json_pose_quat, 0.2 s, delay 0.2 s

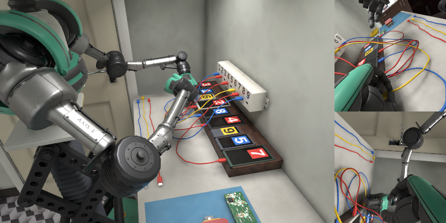R 444 79 1009, 59 57 -57, -60 78 15, 11, tips 15 28 125, 15 65 125, 6 44 74, -10 40 66, -22 39 59. L 509 217 883, -4 -17 -98, 0 98 -17, 0, tips 19 -38 106, 20 -53 108, 7 -44 69, -10 -41 61, -22 -40 56. Base. Camera 209 -687 1418, 18 83 -52, 97 -25 -6
{"right": {"position": [0.444, 0.079, 1.009], "rotation": [0.410, -0.252, 0.851, 0.211], "gripper": 0.011, "thumb": [0.015, 0.028, 0.125], "index": [0.015, 0.065, 0.125], "middle": [0.006, 0.044, 0.074], "ring": [-0.010, 0.040, 0.066], "little": [-0.022, 0.039, 0.059]}, "left": {"position": [0.509, 0.217, 0.883], "rotation": [0.019, -0.002, -0.996, 0.088], "gripper": 0.000, "thumb": [0.019, -0.038, 0.106], "index": [0.020, -0.053, 0.108], "middle": [0.007, -0.044, 0.069], "ring": [-0.010, -0.041, 0.061], "little": [-0.022, -0.040, 0.056]}, "base": [0.000, 0.000, 0.000]}

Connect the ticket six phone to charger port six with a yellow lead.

{"right": {"position": [0.445, 0.079, 1.009], "gripper": 0.012, "thumb": [0.015, 0.028, 0.124], "index": [0.015, 0.066, 0.125], "middle": [0.006, 0.043, 0.073], "little": [-0.021, 0.039, 0.059]}, "left": {"position": [0.527, 0.216, 0.885], "rotation": [0.017, -0.003, -0.996, 0.086], "thumb": [0.018, -0.043, 0.104], "index": [0.020, -0.047, 0.105], "ring": [-0.010, -0.041, 0.062], "little": [-0.021, -0.040, 0.055]}}
